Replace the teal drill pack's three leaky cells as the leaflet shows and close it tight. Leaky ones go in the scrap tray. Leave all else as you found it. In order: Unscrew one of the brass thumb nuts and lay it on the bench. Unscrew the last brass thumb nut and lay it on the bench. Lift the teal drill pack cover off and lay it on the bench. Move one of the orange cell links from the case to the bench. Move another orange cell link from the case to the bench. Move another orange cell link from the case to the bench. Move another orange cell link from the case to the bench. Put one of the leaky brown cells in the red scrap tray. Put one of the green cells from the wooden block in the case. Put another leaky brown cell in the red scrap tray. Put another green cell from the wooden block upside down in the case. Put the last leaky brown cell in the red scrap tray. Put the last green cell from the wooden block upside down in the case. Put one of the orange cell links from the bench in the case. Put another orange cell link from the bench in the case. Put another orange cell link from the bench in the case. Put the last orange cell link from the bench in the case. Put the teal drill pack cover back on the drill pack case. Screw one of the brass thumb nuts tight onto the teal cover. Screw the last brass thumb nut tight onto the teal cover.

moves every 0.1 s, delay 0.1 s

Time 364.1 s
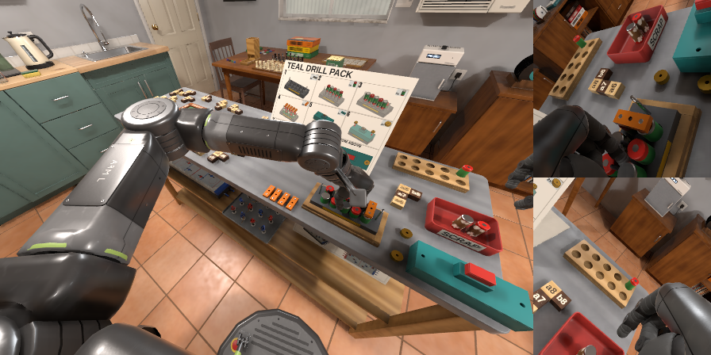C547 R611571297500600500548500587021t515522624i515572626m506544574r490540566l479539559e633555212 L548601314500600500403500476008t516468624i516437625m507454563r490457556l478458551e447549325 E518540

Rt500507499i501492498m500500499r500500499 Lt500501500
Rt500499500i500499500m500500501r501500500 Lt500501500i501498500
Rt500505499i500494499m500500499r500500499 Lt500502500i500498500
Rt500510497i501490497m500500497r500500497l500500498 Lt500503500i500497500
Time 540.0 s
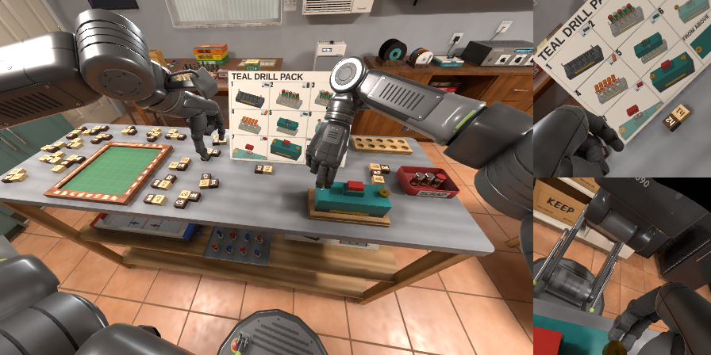C547 R535588324500600500451500413017t515530624i524562625m507560625r490543556l478542551e582544283 L467566336500600500468500405039t515491624i515416625m507457574r490460566l478461560e384529289 E518540

R501504499
R501504499
R501503499
R501503499
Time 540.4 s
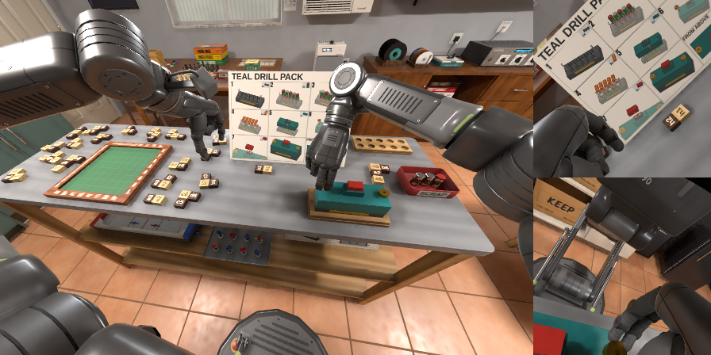C547 R535590324500600500451500413017t515530624i524562625m507560625r490543556l478542551e583545283 L467566336500600500468500405039t515491624i515417625m507457574r490460566l478461560e384529289 E518540

R501503499
R500504499
R500503498e499500501
R500503498e499499500
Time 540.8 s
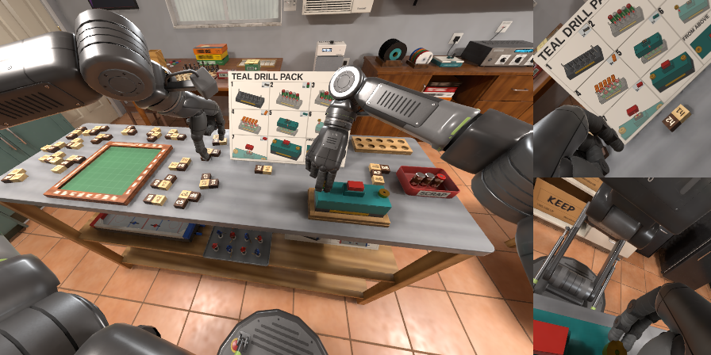C547 R535591324500600500451500413017t515530624i524562625m507560625r490543556l478542551e583546283 L467566336500600500468500405039t515491624i515417625m507457574r490460566l478461560e384529289 E518540

R501503498e500499500
R501503499
R501504499
R501499499
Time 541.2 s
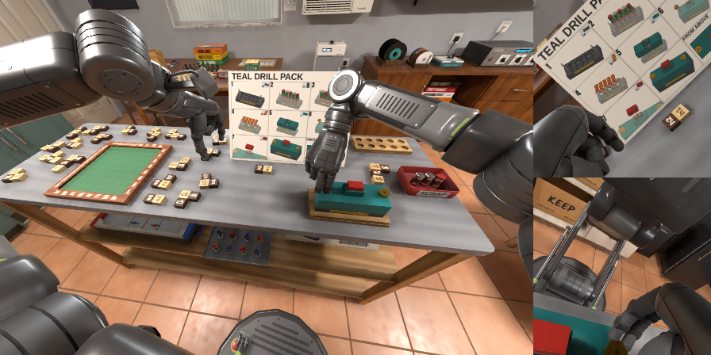C547 R535592324500600500451500413016t515530624i524561625m507560625r490543556l478542551e583546283 L467566336500600500468500405039t515491624i515417625m507457574r490460566l478461560e384529289 E518540

hold
hold
hold
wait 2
R500493499
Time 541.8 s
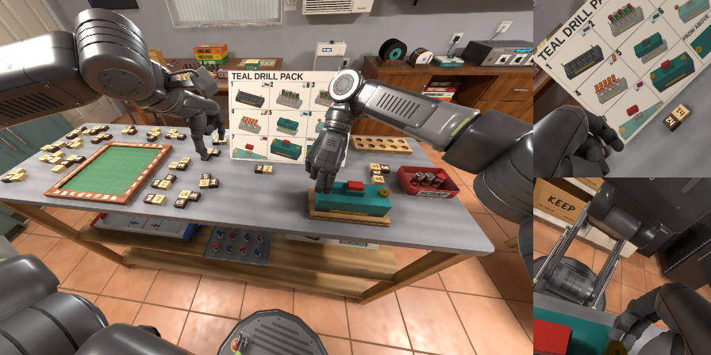C547 R535592324500600500452500413017t515529624i524561625m507560625r490543556l478542551e583546283 L467566336500600500468500405039t515491624i515417625m507457574r490460566l478461560e384529289 E518540

R500487499
R500482499
R500484498
R500489498
